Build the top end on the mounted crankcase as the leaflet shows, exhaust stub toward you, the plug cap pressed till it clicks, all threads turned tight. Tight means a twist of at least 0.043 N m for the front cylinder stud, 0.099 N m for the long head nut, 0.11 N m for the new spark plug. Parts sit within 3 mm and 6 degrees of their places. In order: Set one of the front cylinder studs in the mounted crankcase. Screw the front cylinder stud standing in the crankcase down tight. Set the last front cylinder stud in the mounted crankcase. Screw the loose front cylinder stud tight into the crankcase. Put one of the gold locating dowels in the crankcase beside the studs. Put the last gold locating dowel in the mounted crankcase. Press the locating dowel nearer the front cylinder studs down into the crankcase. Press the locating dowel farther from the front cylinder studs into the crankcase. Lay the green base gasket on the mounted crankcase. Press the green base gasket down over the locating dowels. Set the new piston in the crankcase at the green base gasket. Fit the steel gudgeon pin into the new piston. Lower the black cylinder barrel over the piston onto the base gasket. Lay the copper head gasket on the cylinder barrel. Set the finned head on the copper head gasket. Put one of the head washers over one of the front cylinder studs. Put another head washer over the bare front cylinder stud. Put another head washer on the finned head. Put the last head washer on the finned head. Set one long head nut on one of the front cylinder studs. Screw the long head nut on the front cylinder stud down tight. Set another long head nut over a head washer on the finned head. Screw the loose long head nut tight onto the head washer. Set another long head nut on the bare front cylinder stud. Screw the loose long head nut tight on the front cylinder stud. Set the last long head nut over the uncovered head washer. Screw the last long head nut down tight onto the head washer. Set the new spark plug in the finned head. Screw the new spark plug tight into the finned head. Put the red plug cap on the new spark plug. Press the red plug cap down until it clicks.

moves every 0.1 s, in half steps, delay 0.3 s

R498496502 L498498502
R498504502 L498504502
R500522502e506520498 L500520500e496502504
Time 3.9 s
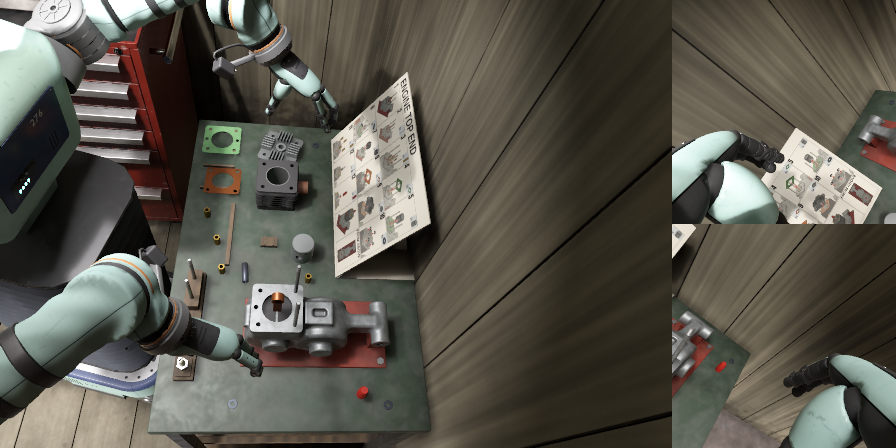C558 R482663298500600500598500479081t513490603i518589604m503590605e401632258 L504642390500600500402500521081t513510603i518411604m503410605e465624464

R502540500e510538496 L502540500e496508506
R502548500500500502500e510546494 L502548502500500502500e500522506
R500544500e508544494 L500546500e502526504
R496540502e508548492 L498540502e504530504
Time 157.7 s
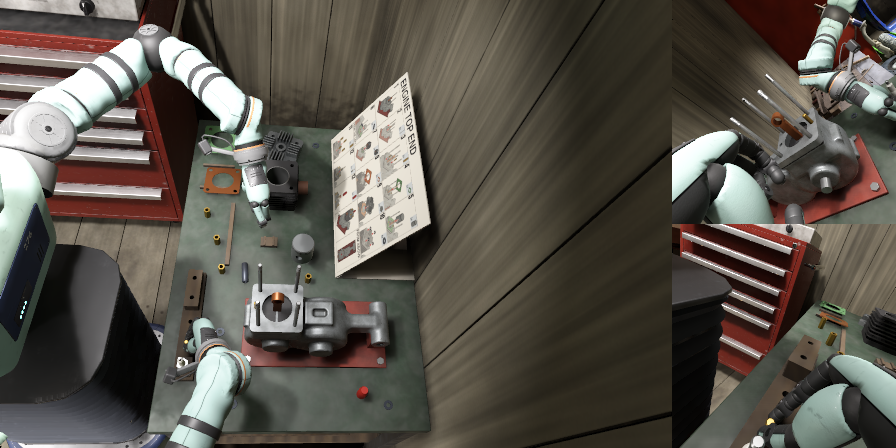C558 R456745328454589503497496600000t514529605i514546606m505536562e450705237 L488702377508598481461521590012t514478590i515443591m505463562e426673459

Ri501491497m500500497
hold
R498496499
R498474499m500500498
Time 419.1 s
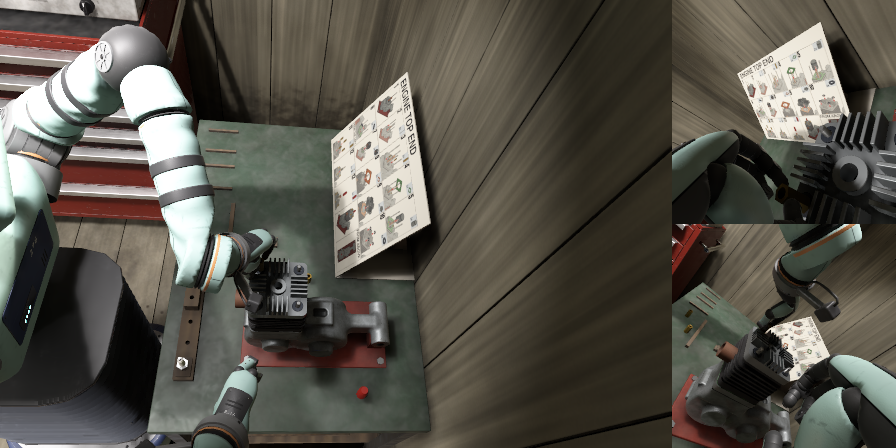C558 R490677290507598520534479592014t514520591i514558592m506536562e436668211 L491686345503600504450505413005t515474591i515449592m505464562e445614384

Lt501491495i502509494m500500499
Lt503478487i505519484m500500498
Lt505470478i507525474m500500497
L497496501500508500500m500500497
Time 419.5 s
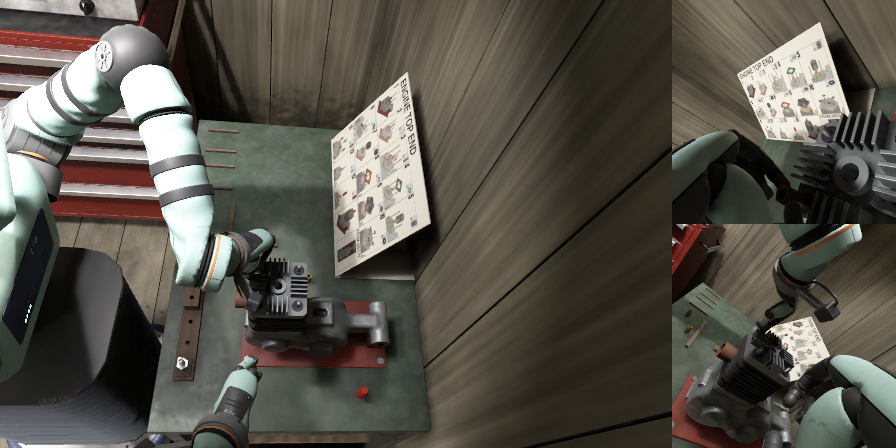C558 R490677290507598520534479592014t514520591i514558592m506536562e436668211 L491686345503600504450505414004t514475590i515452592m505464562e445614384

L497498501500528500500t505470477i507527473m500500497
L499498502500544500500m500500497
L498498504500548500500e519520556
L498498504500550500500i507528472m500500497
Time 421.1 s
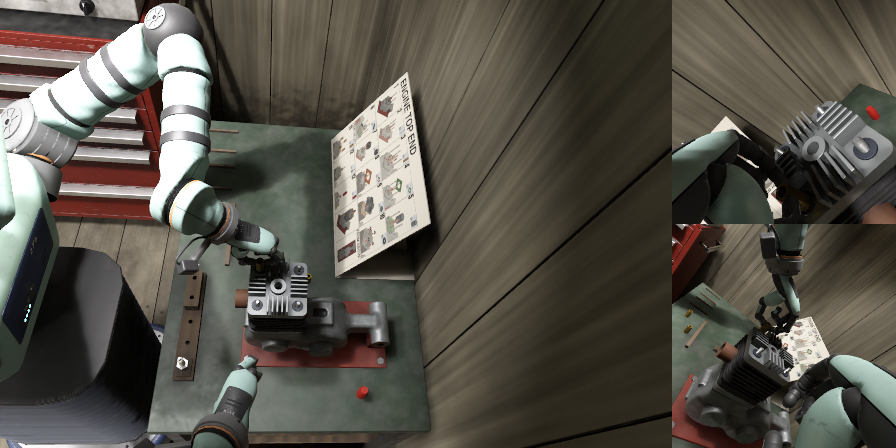C558 R490677289507598520534479592014t514520591i514558592m506536562e436668211 L492686345505600501401506491002t515471590i515451593m505463553e451627415

L501498503500542500500
L501498503500544500500
L500498500500544500500
L500498500500544500500
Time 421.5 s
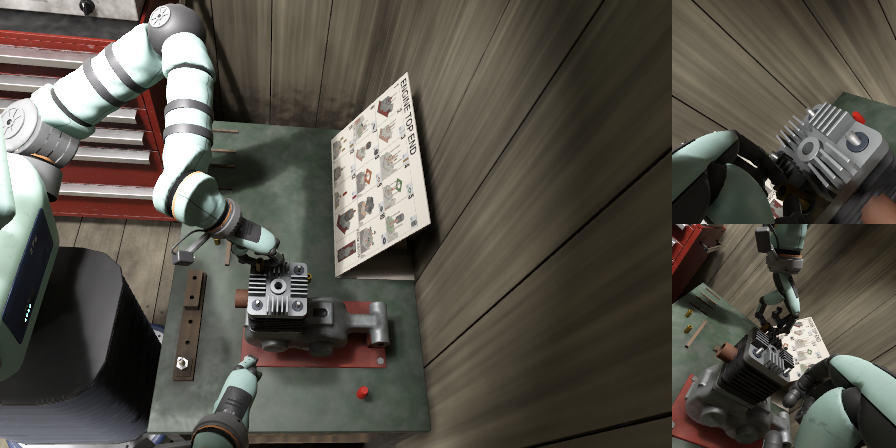C558 R490676290507598520534479592014t514520591i514558592m506536562e436668211 L492686345505600500401505513002t516471590i515451592m505463553e451632421

L500498500498544499500
L500498500498540499500
L500498500500524500500
hold
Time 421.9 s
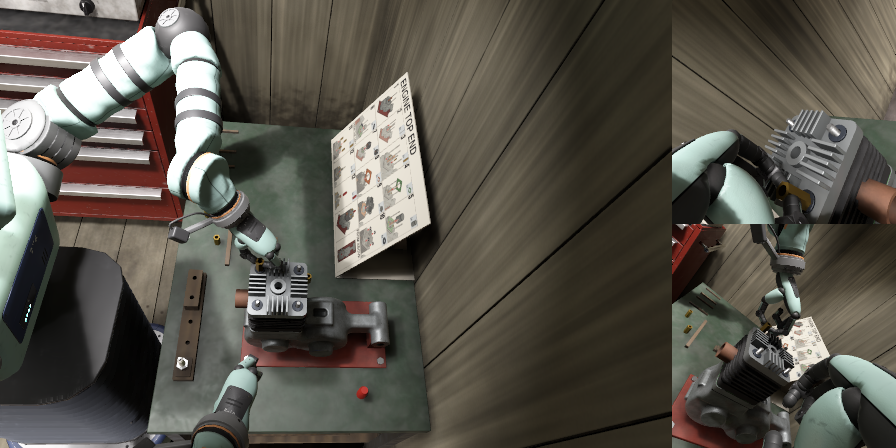C558 R490677290507598520534479592014t514520591i514558592m506536562e436668211 L492686345505600498411505545002t516471590i515451592m505463553e451640429

L498498499500502500500
hold
L498498499500504500500
L498498499500518500500
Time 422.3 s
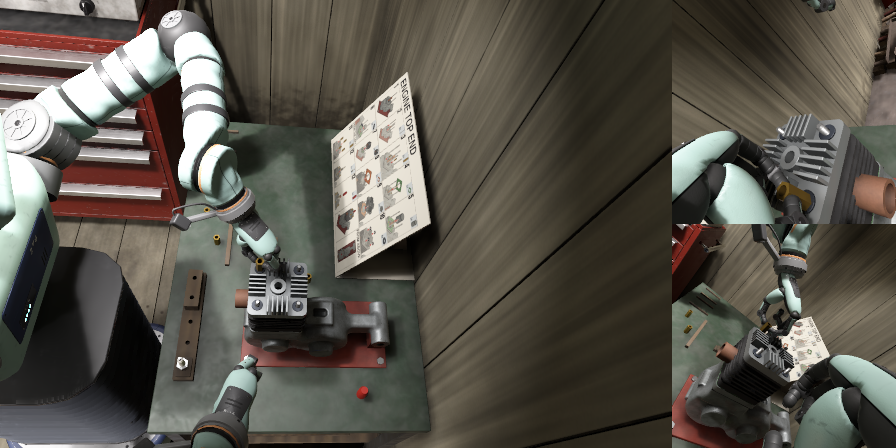C558 R490676290507598520534479592014t514520591i514558592m506536562e436668211 L492686345505600498416505554002t516471590i515451592m505463553e451642431

L498498499499534502500
L498498499499544502500
L498498499498546499500
L498498499498544499500
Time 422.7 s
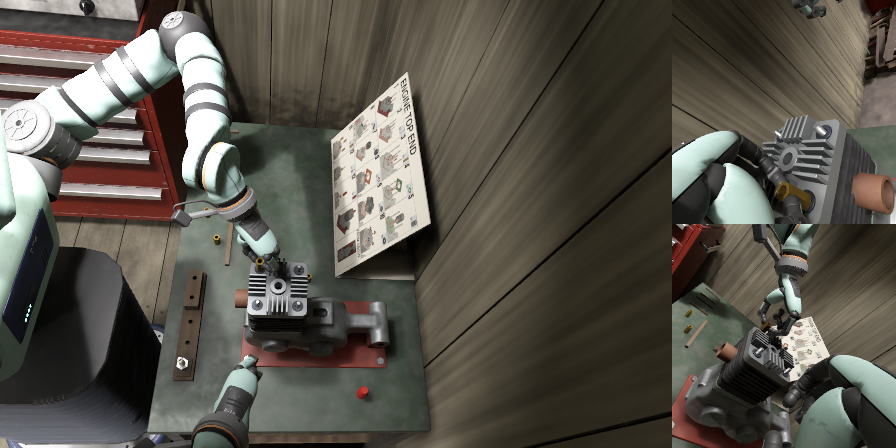C558 R490677290507598520534479592014t514520591i514558592m506536562e436668211 L492686345504600497424505565002t516471591i515451592m505463553e451644433

L496498498500544500500
L496498498501544498500
L496498498500542500500
L494498498500526500500
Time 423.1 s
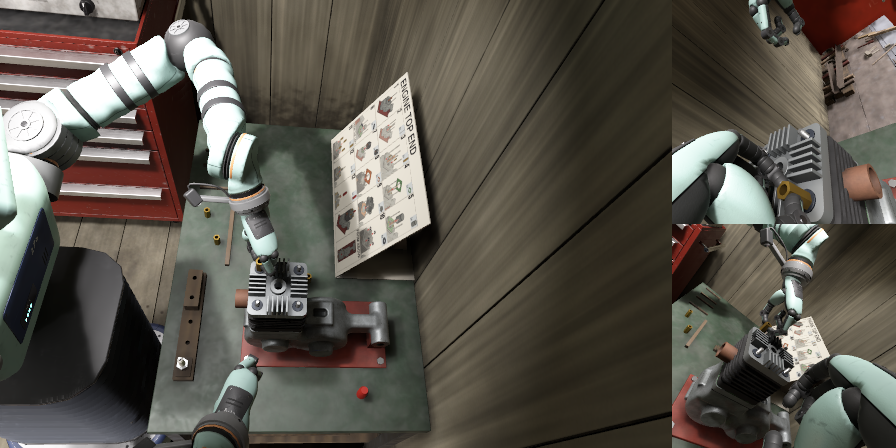C558 R491677290507598520534479592014t514520591i514558592m506536562e436668211 L492686345502600495449505586002t518471591i515450592m505463553e452650435

L493498497500510500500t499473476i508530470
hold
hold
L496496500500500500500
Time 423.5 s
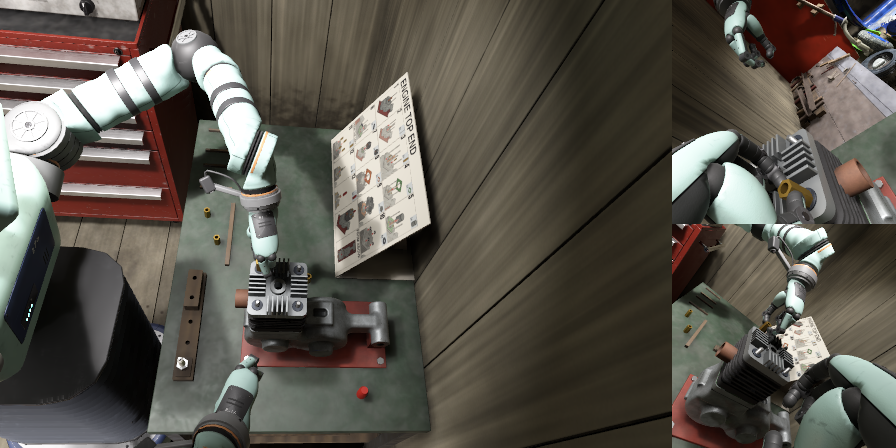C558 R491677290507598520534479592014t514520591i514558592m506536562e436668211 L493686345502600495467505594002t520471591i515450593m505463553e453654434

hold
hold
hold
L497498501500500500500
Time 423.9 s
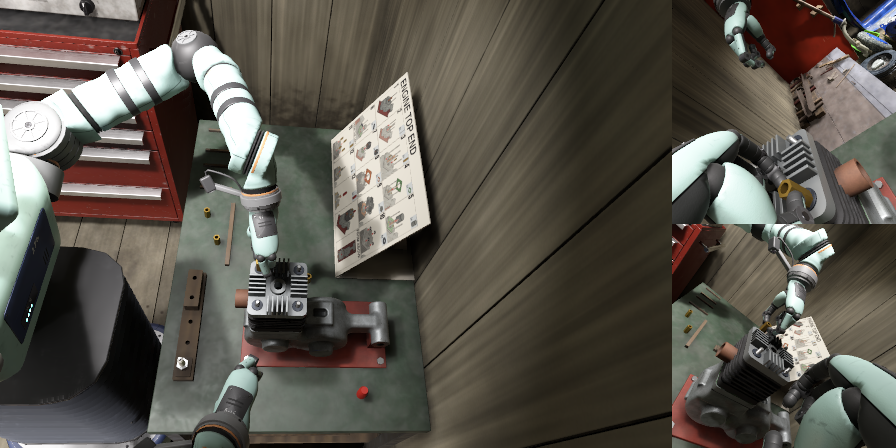C558 R490677290507598520534479592014t514520591i514558592m506536562e436668210 L493686345502600495467506594002t520471591i515450593m505463553e453654434

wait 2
Lt498473476i508530469
Lt498479484i506525480
Lt499493497i502509496
Lt500501500i500499500
Lt500501500i500498500
Lt500502500i500497500
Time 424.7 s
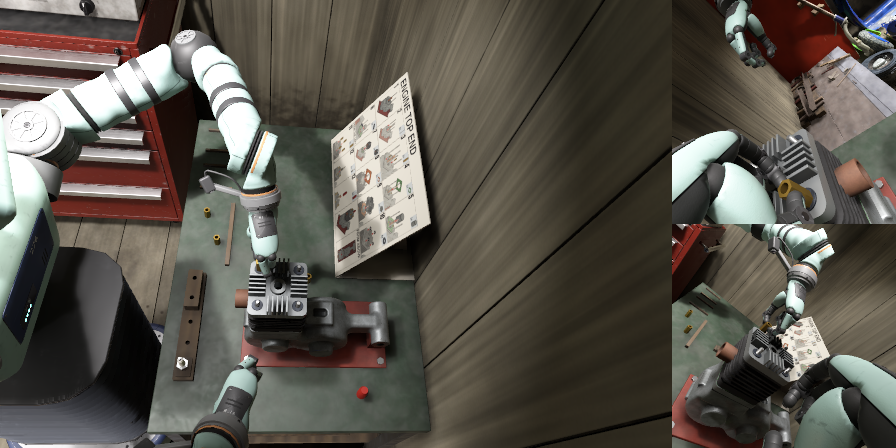C558 R490677290507598520534479592014t514520591i514558592m506536562e436668211 L493686345502600495466506594002t520471591i515450593m505463553e453654434

Lt500503500i500497500
L497496501t499507499i499494499m500500502
Lt496507500i499494499m500500505
Lt495504500i499497499m500500506
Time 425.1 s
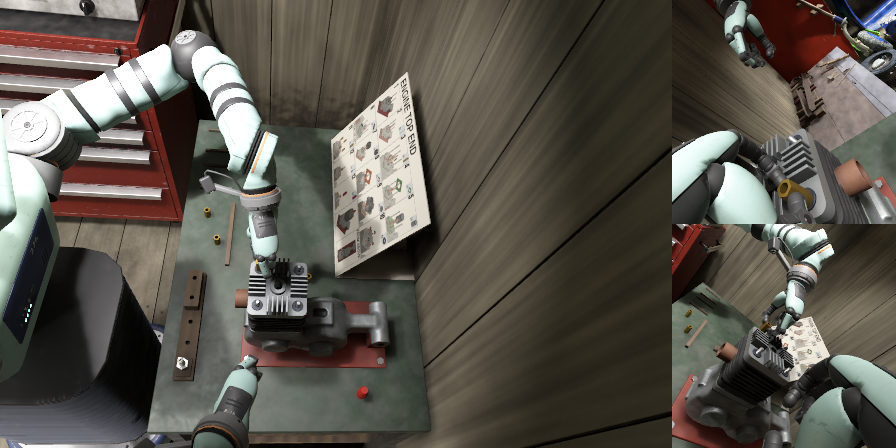C558 R490677290507598520534479592014t514520591i514558592m506536562e436668211 L493686345501600495467505594006t520473591i515447593m505463553e453654434

Lm500500505
L499492502m500500505
L501476507
L511466516t499501500i500499500
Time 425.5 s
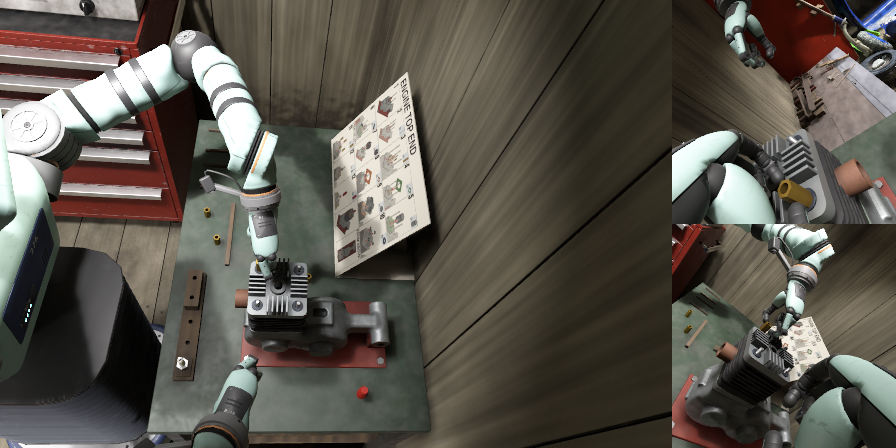C558 R490677290507598520534479592014t514520591i514558592m506536562e436668211 L493686345501600495467506594014t516479590i514442592m505463558e453654434

L533480534500496500500
L552504551500492500500t499501500
L564530563501488498500
L564552563501486498500
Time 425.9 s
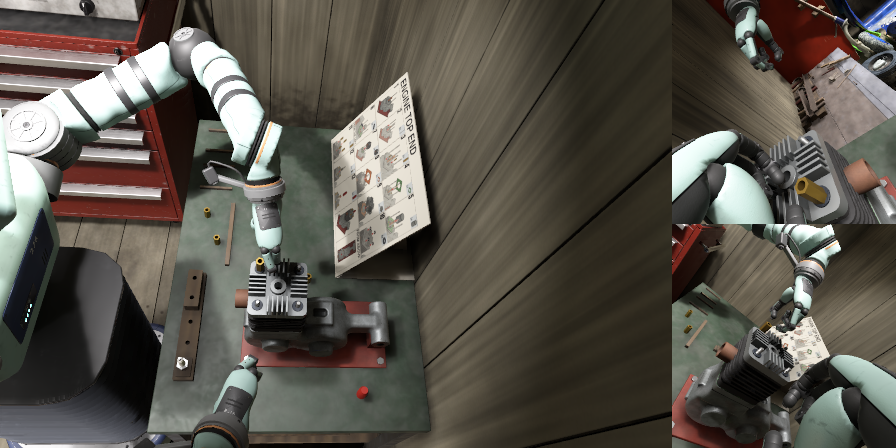C558 R490676289507598520534479592014t514520591i514558592m506536562e436668211 L497682349501600495466505594014t515479590i514442592m505463562e452653435

L551574553500486500500
L538590538500486500500
L525602524501486498500
L513608514501488498500e500548504
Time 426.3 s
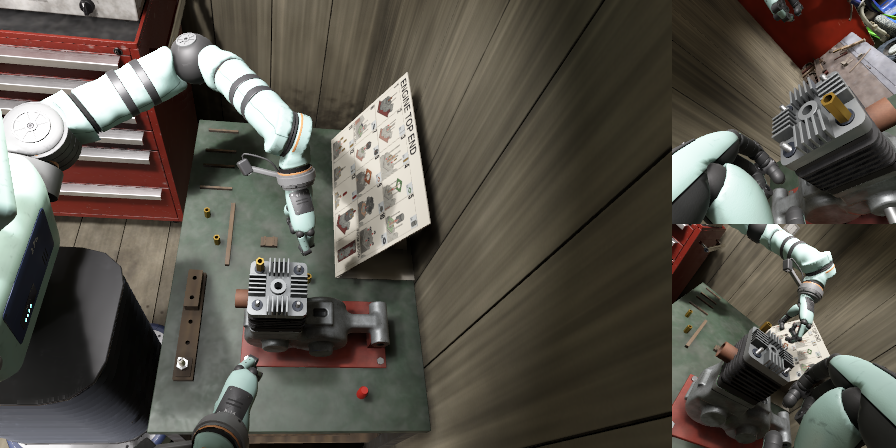C558 R491677290507598520534479592014t514520591i514558592m506536562e436668211 L510693361502600495457505590015t514480591i514442592m505463562e452661438

L508610512501488498500
L508610512501488498500
L509608510500488500500
L509600510500490500500
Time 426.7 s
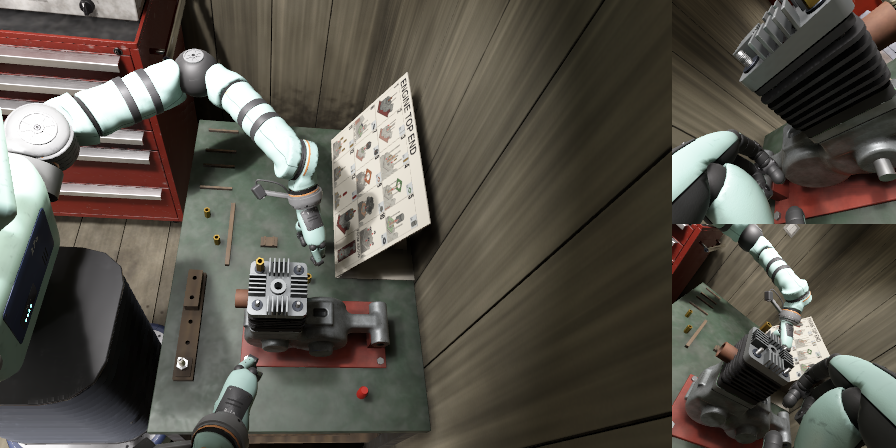C558 R490676290507598520534479592014t514520591i514558592m506536562e436668211 L515717365503600495448505585015t514480591i514442592m505463562e451671440

L505580509501492498500
L502556505501494498500
L499528502
hold
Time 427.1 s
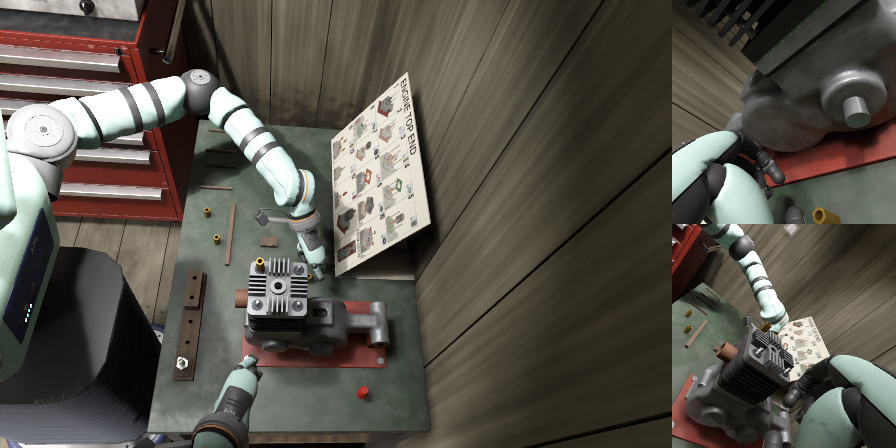C558 R491677290507598520534479592014t514520591i514558592m506536562e436668211 L517739368503600496442505581015t514480591i514442592m505463562e451683439

hold
hold
hold
L499506502500488500500
L499516502500478500500
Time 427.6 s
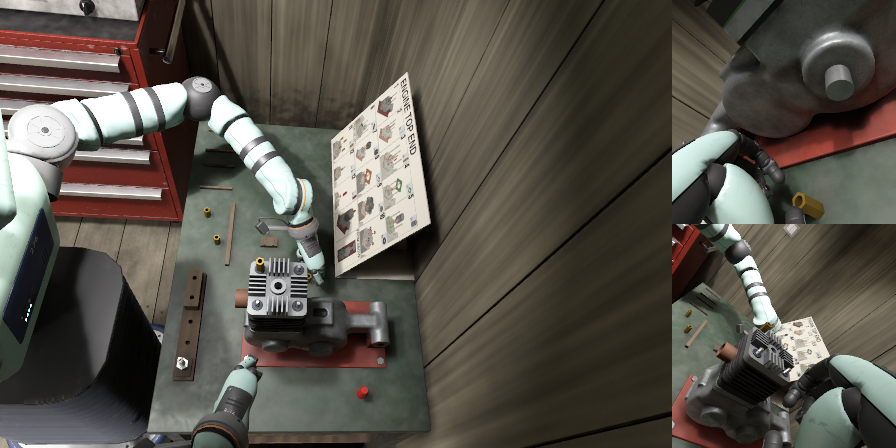C558 R490677290507598520534479592014t514520591i514558592m506536562e436668211 L517743368503600496441505581015t514480591i514442592m505463562e451685438

L497522501500484500500
L496522500
hold
L498500499
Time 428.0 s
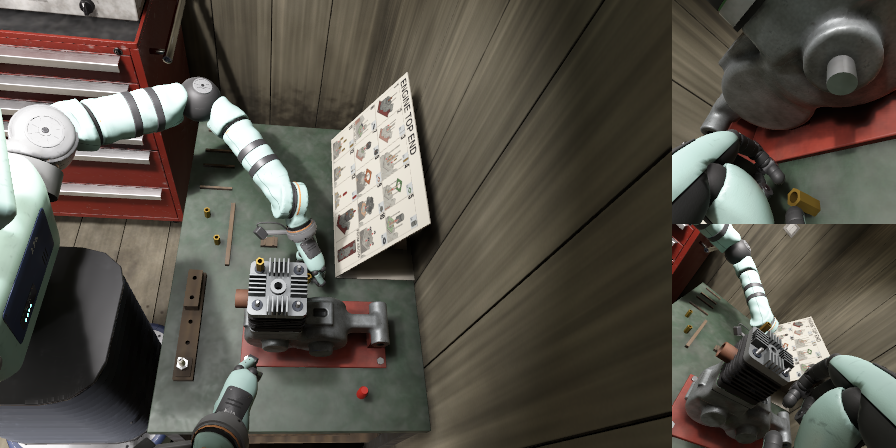C558 R490677290507598520534479592014t514520591i514558592m506536562e436668211 L517747368503600496433505574015t514480591i514442592m505463562e451686438

hold
Lt500495500i500505500
hold
L497498501i501505500
Li501506500
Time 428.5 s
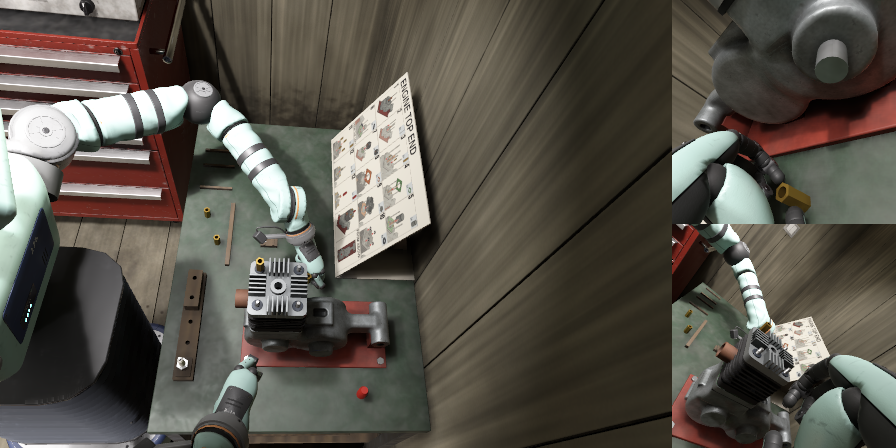C558 R490677290507598520534479592014t514520591i514558592m506536562e436668211 L517749368503600496433505574014t514479591i514442592m505463562e451687438

Li501505500
Lt500499500i500505500
Lt500498500i500506500
Lt500497500i500502500
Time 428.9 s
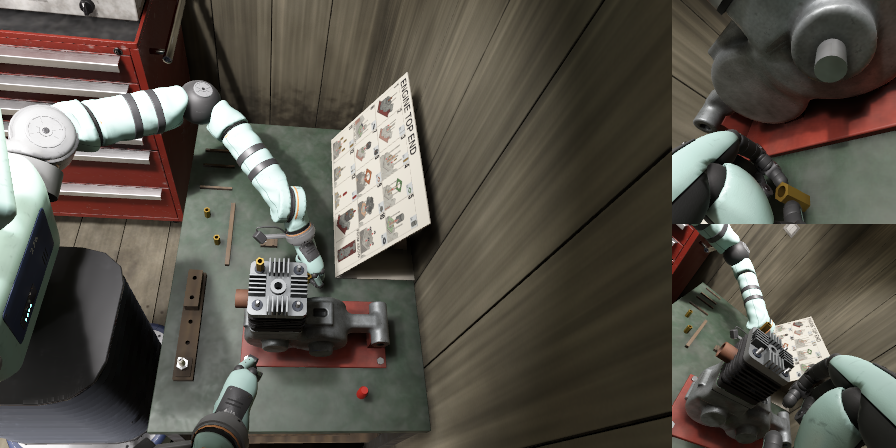C558 R490677290507598520534479592014t514520591i514558592m506536562e436668211 L517749368503600496433505574006t514475591i515449592m506463562e451687438

Lt500499499i500502498
Lt501497498i501504497m500501499
Lt501495497i501506496m500500497
hold
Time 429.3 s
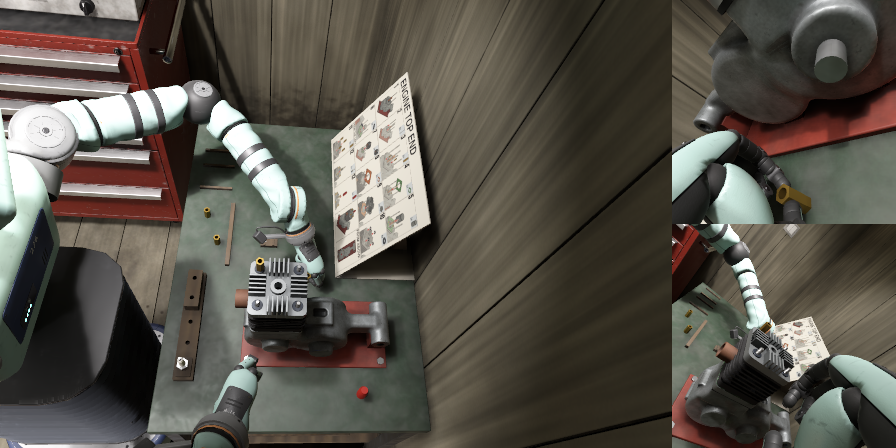C558 R490677290507598520534479592014t514520591i514558592m506536562e436668211 L517749368503600496433505574004t514474591i515451593m506463562e451687438

Lt500493497i501507497m500500497
Lm500500497
hold
Lm500500497
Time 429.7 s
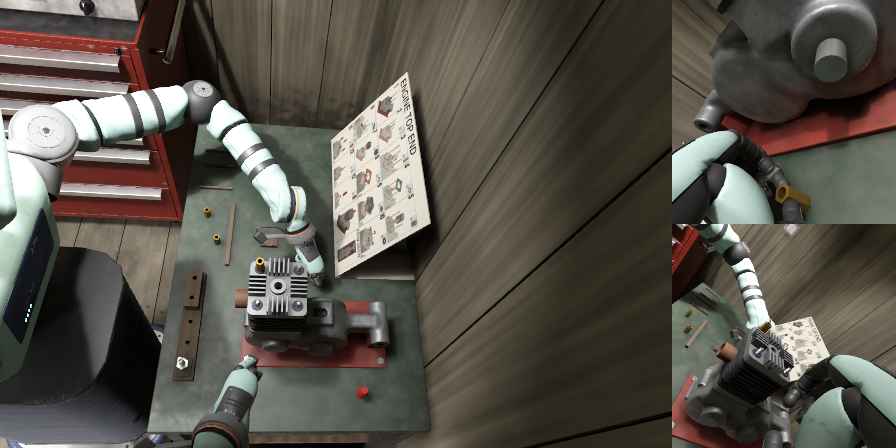C558 R490677290507598520534479592014t514520591i514558592m506536562e436668211 L517749368503600496433505574004t515474590i515452592m506463559e451687438

hold
L496480498
L495454496500496500500t501493497m500500498e506470502
L495426491500492500500
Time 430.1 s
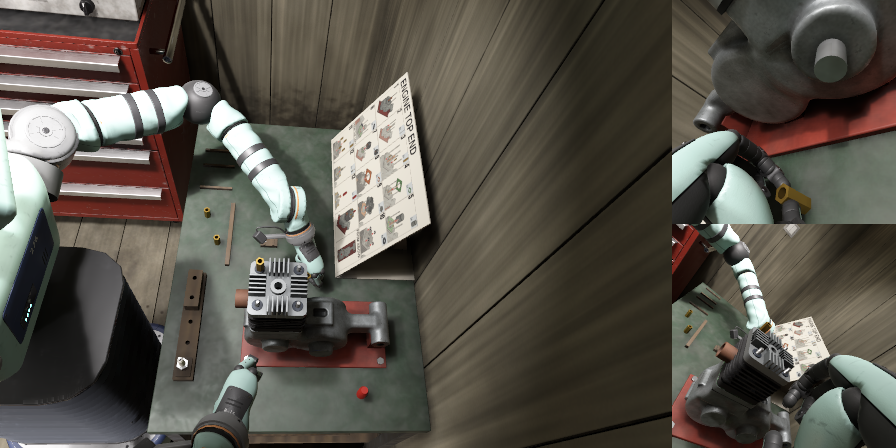C558 R490677290507598520534479592014t514520591i514558592m506536562e436668211 L517749368503600496433505574003t514474590i515452592m506463556e451687438

L492406488500488500500
L492396483500484500500m500499499
L492394483500484500500
L492392483500484500500
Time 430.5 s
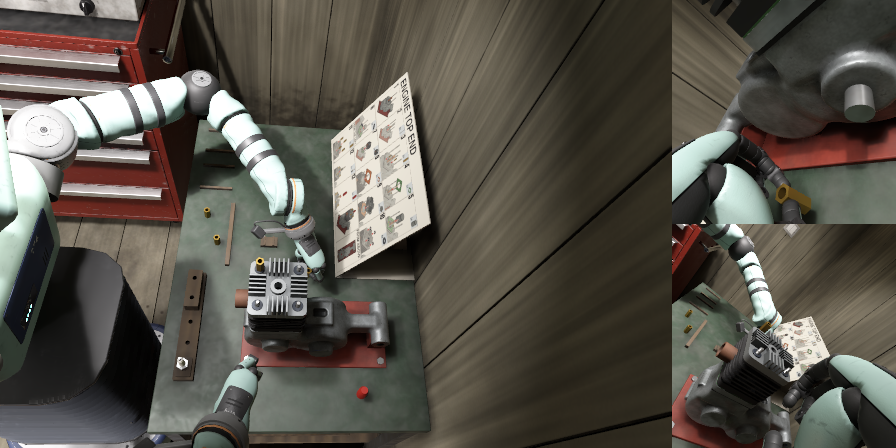C558 R490677290507598520534479592014t514520591i514558592m506536562e436668211 L516734366504600497429505570003t514474590i515452592m506463554e451678439

L492392483500484500500
L492394483500484500500
L490394483500484500500
L490394483500484500500
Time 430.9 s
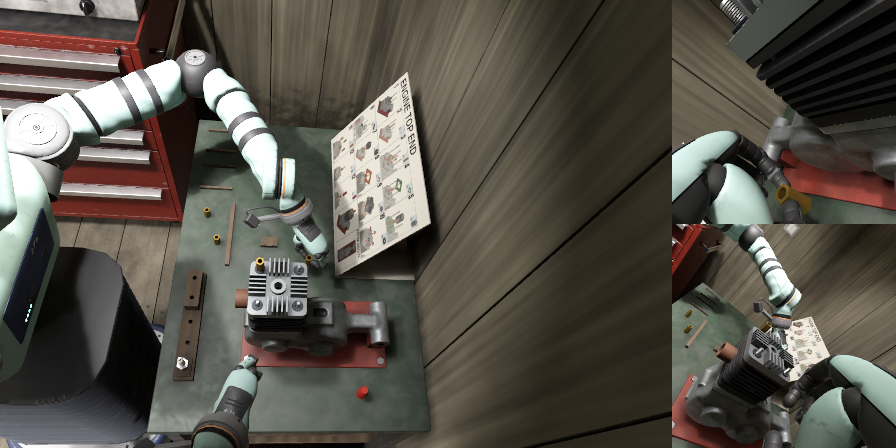C558 R490677290507598520534479592014t514520591i514558592m506536562e436668211 L515711362504600497420505560004t514474590i515452592m506462553e452665438

L492394483500484500500
L489404471500484500500e505442469
L478424449500484500500e511444455
L475458441500486500500e515462450
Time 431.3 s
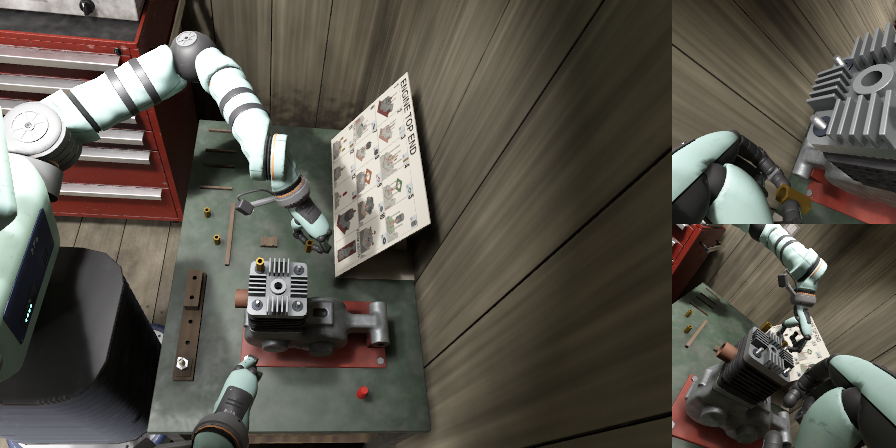C558 R490677290507598520534479592014t514520591i514558592m506536562e436668211 L514688359505600498414505550004t514474590i515452592m506462553e452652435

L478500449500490500500e517486461
L486520468500494500500
L494508489
L497500501
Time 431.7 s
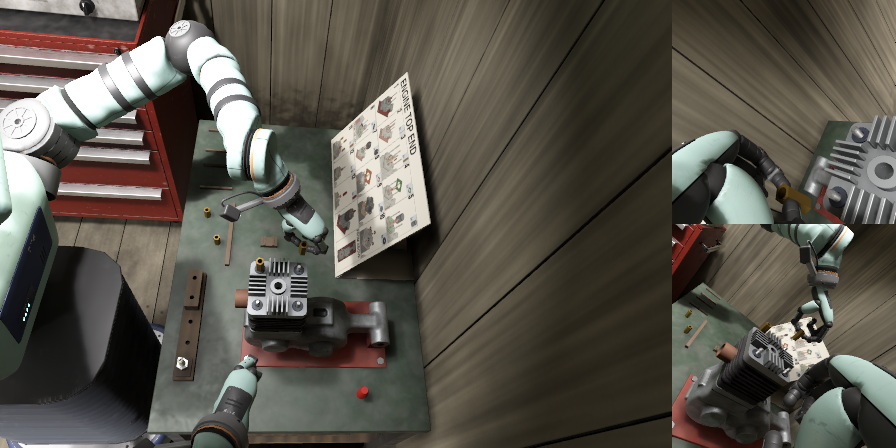C558 R490677289507598520534479592014t514520591i514558592m506536562e436668211 L509680347505600498409505541004t514474590i515452592m506462553e455644426

hold
hold
hold
hold
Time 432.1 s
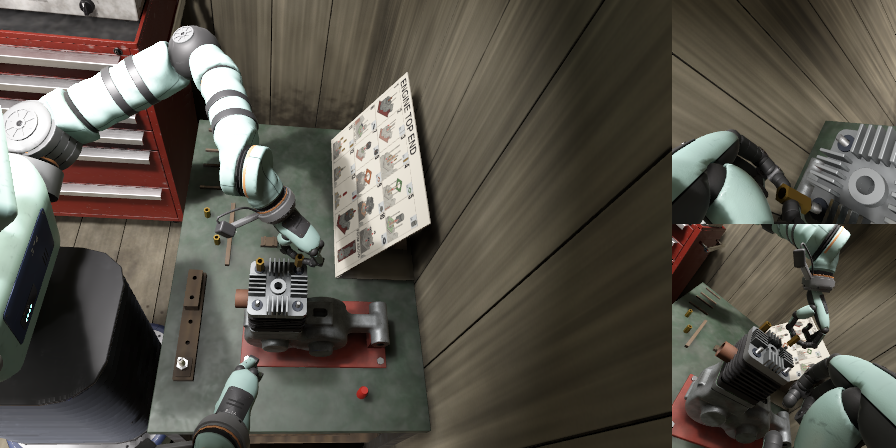C558 R490677290507598520534479592014t514520591i514558592m506536562e436668211 L509681346505600498408505540004t514474590i515452592m506462553e455644424

hold
L500502500498500499500
L500506500497500497500
L497508501497500497500
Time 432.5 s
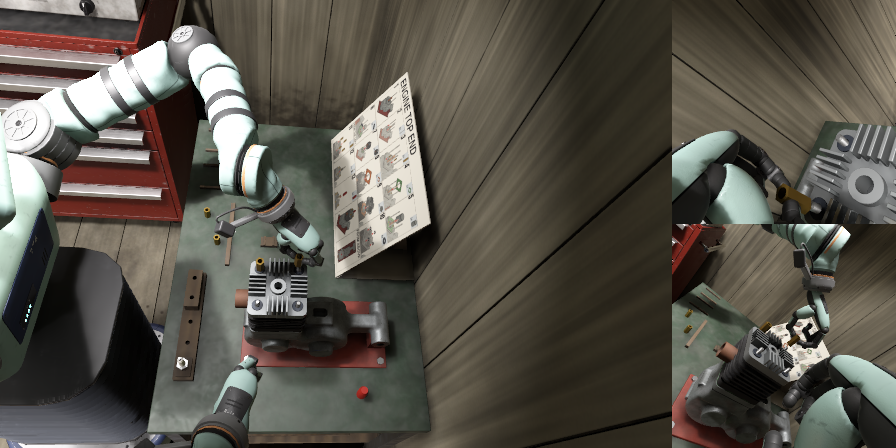C558 R490677289507598520534479592014t514520591i514558592m506536562e436668211 L509681345505600498408505540004t514474590i515452592m506462553e456644424

L497506501
L499504502
L497504501
L497502501
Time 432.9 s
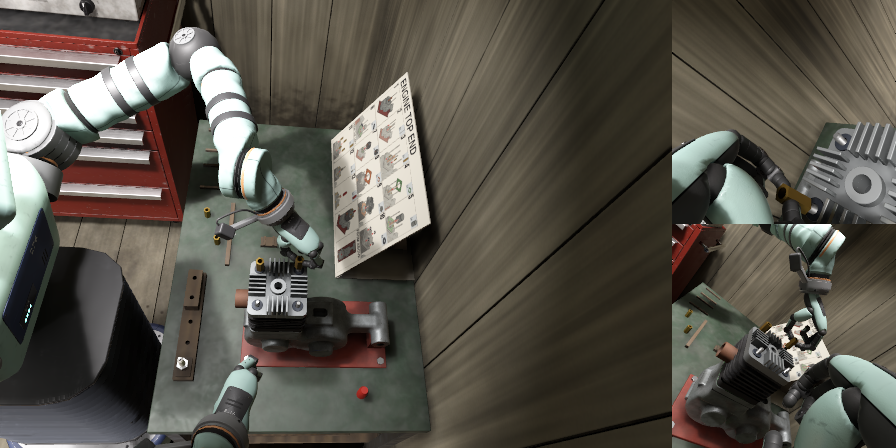C558 R490677290507598520534479592014t514520591i514558592m506536562e436668211 L509683345506600497409507540004t514474590i515452592m506462553e456645425

hold
hold
L497498501i502508496
L497500501500508500500t502491496i502509494
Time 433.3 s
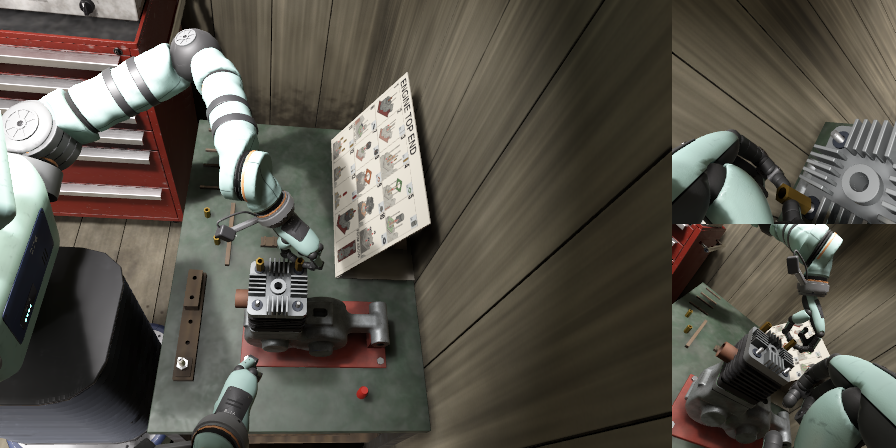C558 R490677290507598520534479592014t514520591i514558592m506536562e436668211 L510684345506600497409507540004t514474590i515452592m506462553e456646425

L495500502501548503500
L495498502505592504500t502490496i501510494
L495498502504612502500
L496498500500616500500
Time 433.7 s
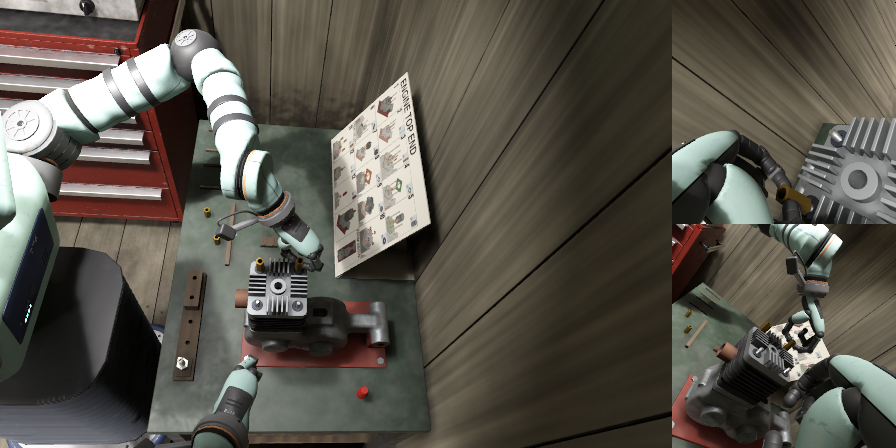C558 R490677289507598520534479592014t514520591i514558592m506536562e436668211 L509685345505600496416506553004t514473590i516452592m506462553e456649427

L496498500498616499500
L496498500498618499500
L496496500498618499500e540526391
L495496502498600499500t501493497i502509495e533524383
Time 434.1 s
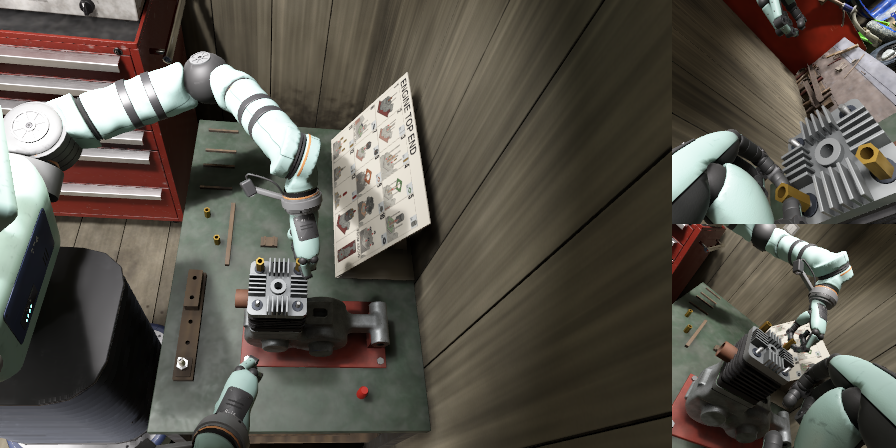C558 R491677289507598520534479592014t514520591i514558592m506536562e436668210 L509685345500600496485504599003t515473590i515451592m506462553e461661423

L495498502498518499500t500498499i500503499
L496498505502430501500t500501500i500499500
L496496509502390501500t500501500i499498500
L497496507499382497500t501502500i500497500e471502583
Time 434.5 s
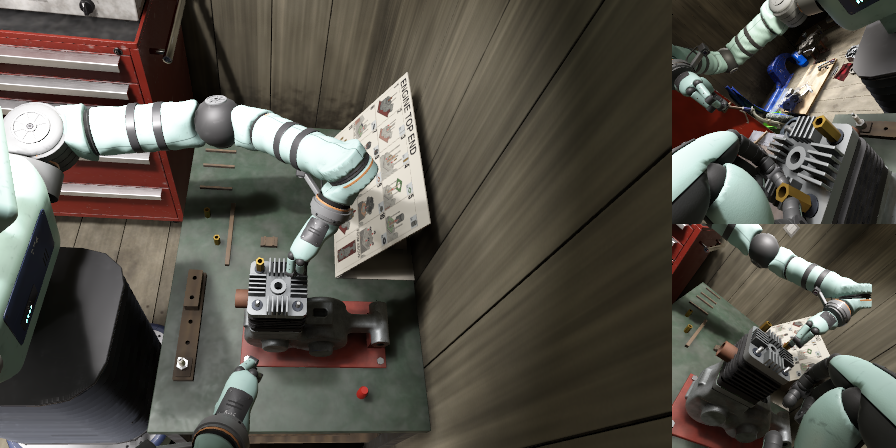C558 R491677289507598520534479592014t514520591i514558592m506536562e436668211 L509685344498600495541505591003t515473591i516452592m506462553e466666407

L498496504499380497500t500503500e472482564
L499498502498380499500t500506500i500494499m500500501
L499498502498382499500t499503500i499494498m500501504
L497494503498382499500m500502506
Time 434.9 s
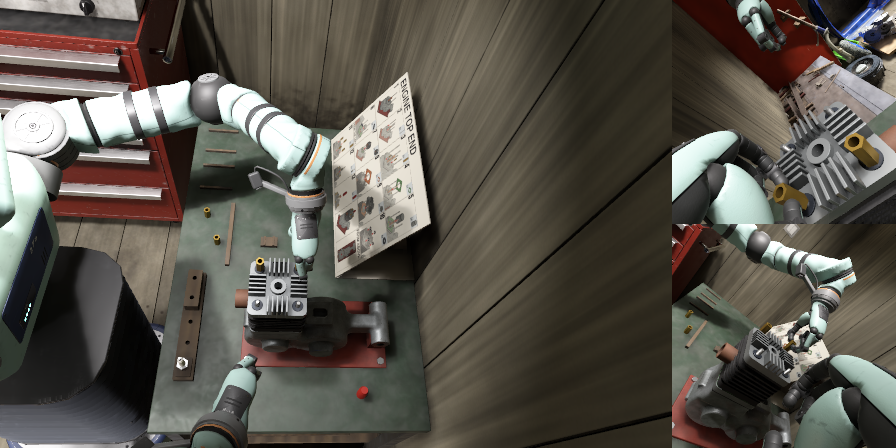C558 R490676290507598520534479592014t514520591i514558592m506536562e436668211 L509685345502600497459504591007t515475590i515448593m506462553e461666425

L495494502499382497500i500499499m500501506
L496496500499382497500t500497500i500503500m500500506
L496496500501382498500t500495500i500504500
L497496501501384498500i500504500
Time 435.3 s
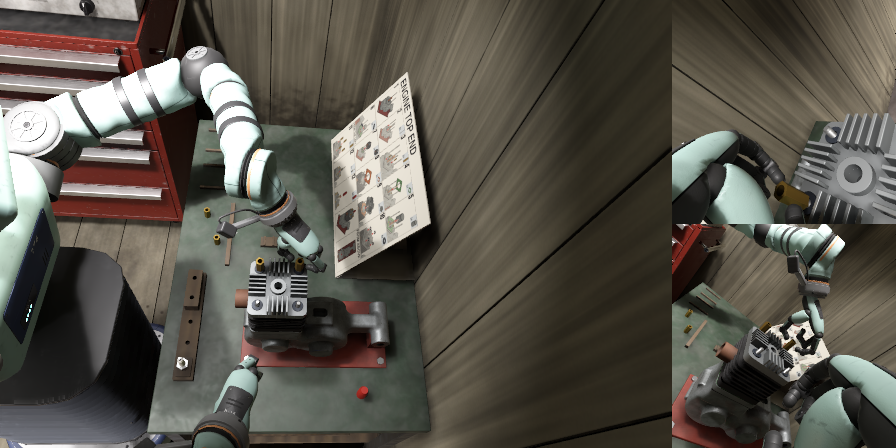C558 R490676290507598520534479592014t514520591i514558592m506536562e436668211 L509685346504600499403504524012t514478590i514442591m506464558e459650422

L496494500501382498500i500505500
L495496502502382501500
L495496502504384502500t500504500i500505501e467448350
L496496500503398499500i500505500e456462350
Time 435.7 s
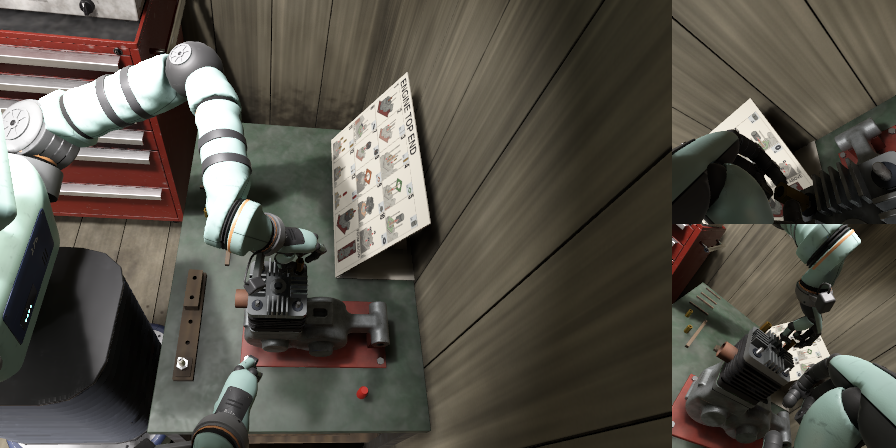C558 R490677289507598520534479592014t514520591i514558592m506536562e436668211 L509685346504600502420504440006t514474591i515447591m506463562e458633399

L498490499500476496500i501505500e469470436
L499492502498566499500t500500499i500501499e494478554
L497496507499608502500t501496499i501505497m500500499e513496617
L498496504498618499500t501492497i502508495m500500497
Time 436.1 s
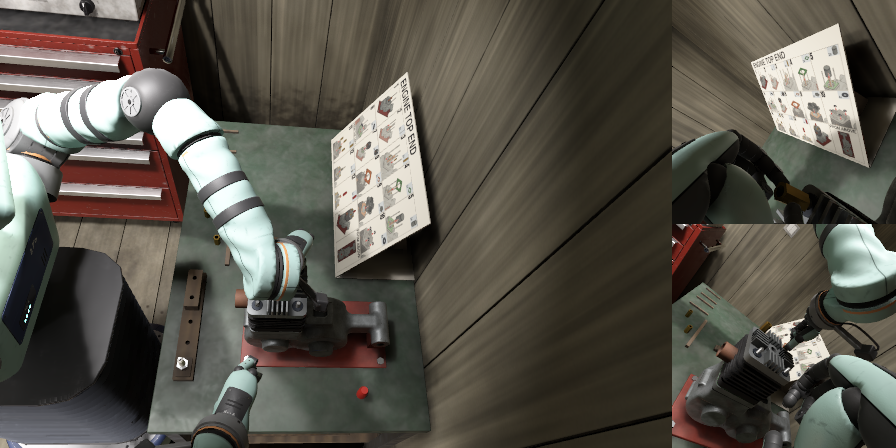C558 R490677289507598520534479592014t514520591i514558592m506536562e436668211 L508685345502600505467506406008t514477591i515450593m506463562e451623375

L498496499498618499500t501491497i502509495
L499496497498618499500m500500497
L499496497500618500500t501493497i502510494m500500497
L496496498500616500500
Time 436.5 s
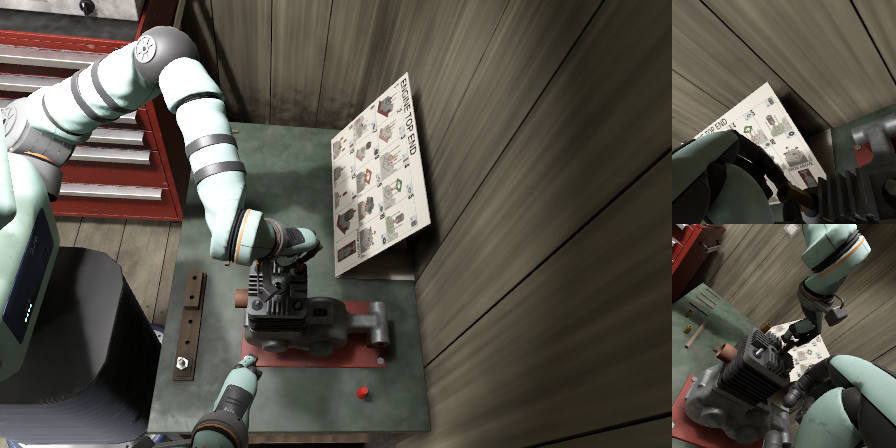C558 R490676290507598520534479592014t514520591i514558592m506536562e436668211 L509685346504600502407505463003t515473589i516451592m506463560e453626403

L496498498498616499500i501511494m500500497
L496498498498618499500
L498496499500616500500m500500497
L498496499499616502500
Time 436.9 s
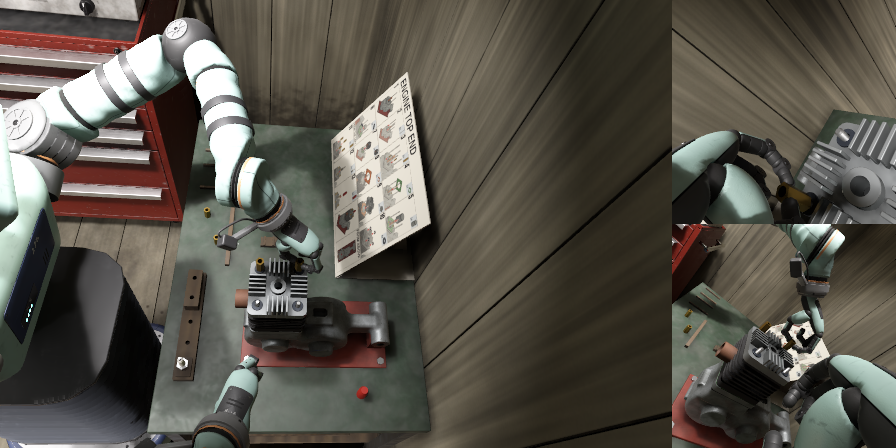C558 R491677290507598520534479592014t514520591i514558592m506536562e436668210 L509685345504600498413504549002t514473589i522453592m506463557e454642425

L498498499497618501500t503493497m500500498
L496498498497618501500
L496496500499610502500t504493497i495509494m500499499e543540401
L496496500499602502500e542534379
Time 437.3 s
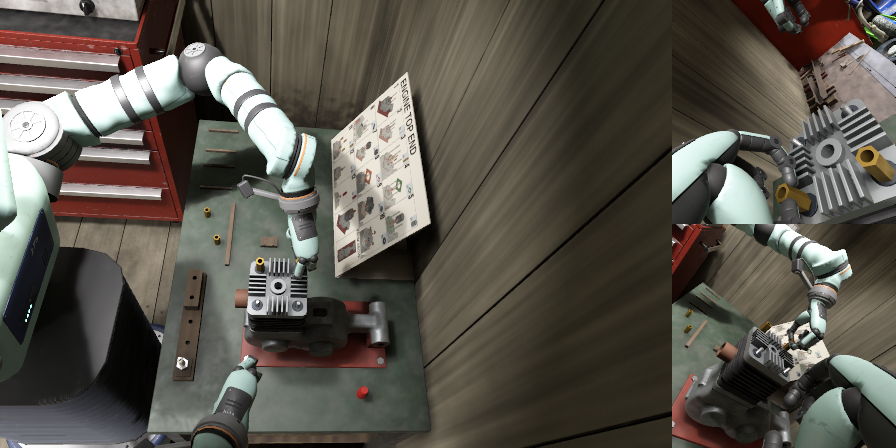C558 R490676289507598520534479592014t514520591i514558592m506536562e436668210 L509685345502600496482504598001t514473590i523454592m506463554e460657424

L497500501499552502500t501496499i496506496e523538423
L499502502501464503500t498500500i504504498m500501501
L500500504504404502500t497501500i507501499
L499500506502384501500t498502499i505500499
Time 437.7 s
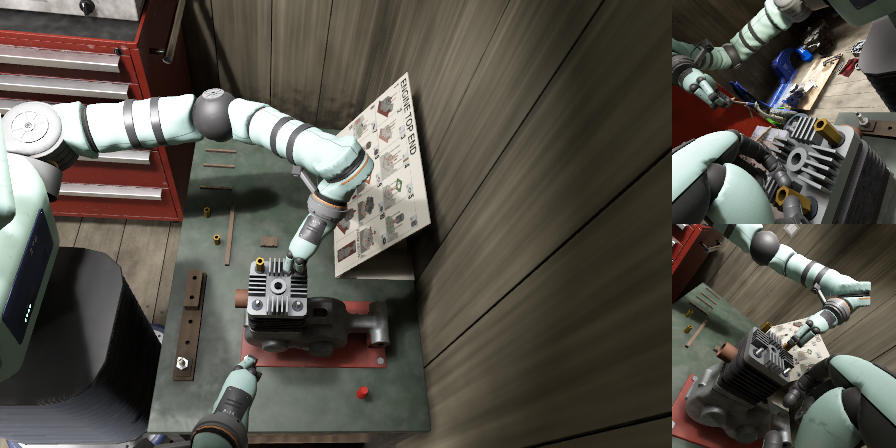C558 R490677289507598520534479592014t514520591i514558592m506536562e436668211 L509684344498600494546506589003t517473590i516452593m506462553e467666406

L496498505497382501500i502499499e471492572
L495498502497382501500t499503500i501498499
L496498500499382502500t499504501i497491500m500500504
L496498500500384500500t500502501i492490500m500500505
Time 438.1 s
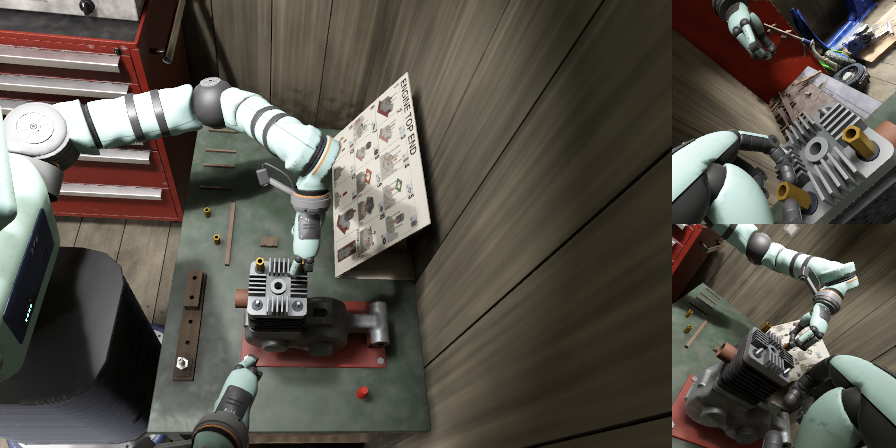C558 R490676290507598520534479592014t514520591i514558592m506536562e436668211 L509685345502600496468504595005t514475589i524451592m506463554e461667424

L497498501498384499500i492493500m500500505
L497496501498382499500i494499500m499500505
L496496500500382500500t501495500i497505499
L496496500503382499500i499505500
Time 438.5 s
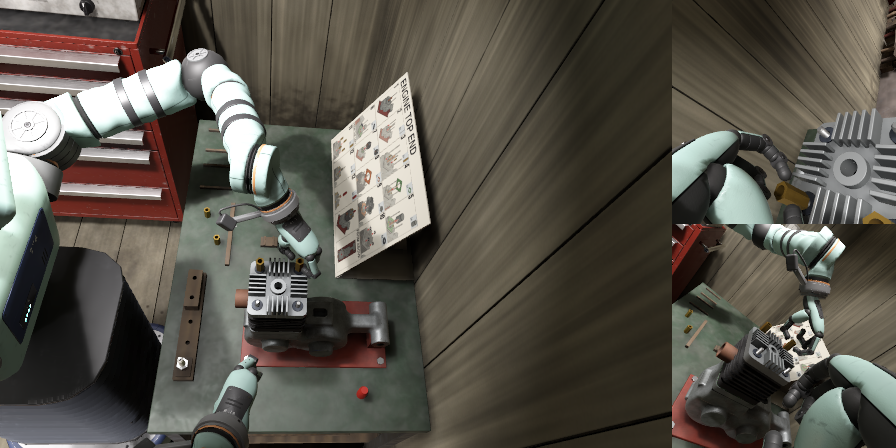C558 R490677290507598520534479592014t514520591i514558592m506536562e436668211 L509685346504600498407504535012t514478590i518442592m506464558e459653424

L496496500503382499500i500505500m500500501
L496496500502382501500i500505500
L496496500502384501500t500504500i501505500e475444356
L495498502504386502500i501505500e463458344
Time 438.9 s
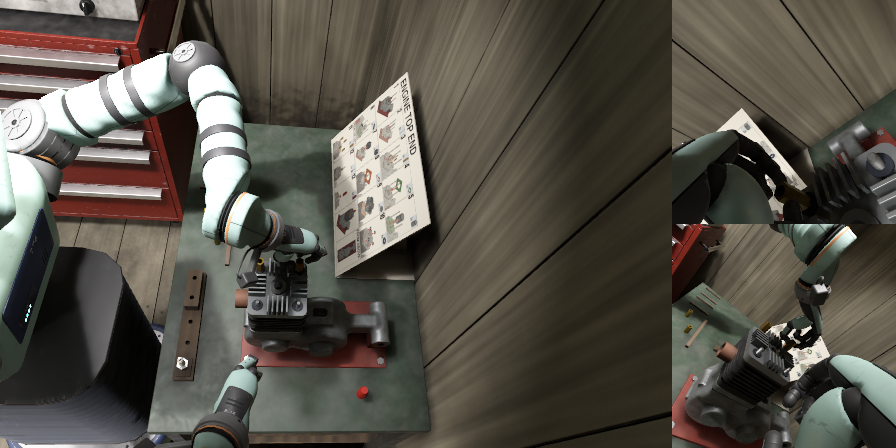C558 R490677289507598520534479592014t514520591i514558592m506536562e436668211 L508685346504600502414505449006t515474590i515446592m505464562e459635403

L497492501501432498500i501505500e461468387
L498488499499524497500i500505500e479472498
L497494503500570500500t500497500i500503498
L496496505498546499500t500493498i501507495m500500498
